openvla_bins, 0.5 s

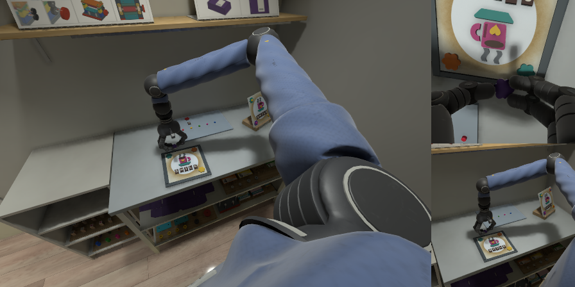R -232 17 902, 2 70 71, -91 31 -27, 18, tips 0 -23 159, 15 18 160, -15 17 160. Camera 1492, 0 -72 -69

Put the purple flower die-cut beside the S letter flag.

137 191 63 125 128 131 5 128 128 128 128 128 128 128 128 128
